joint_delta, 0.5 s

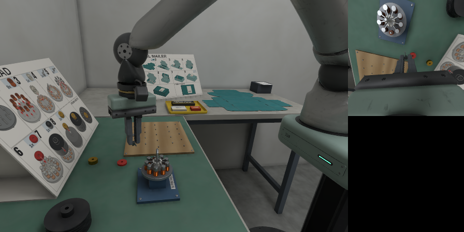R joints -18 47 -26 89 25 50 51, 622 5 890, 1 1 -100, 93 36 1, 9. Torso joints 529. Base. Camera 588 476 1133, -14 -93 -35, -99 14 4

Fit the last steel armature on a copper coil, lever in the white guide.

R415449477613517453618497 B500500500
